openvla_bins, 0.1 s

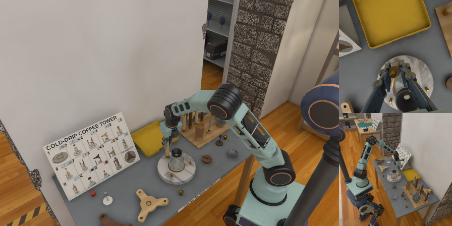R -13 166 1316, -13 64 76, 83 -36 44, 20. Base. Camera 1846, -1 -78 -62

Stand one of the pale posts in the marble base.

128 128 128 128 128 128 20 128 128 128
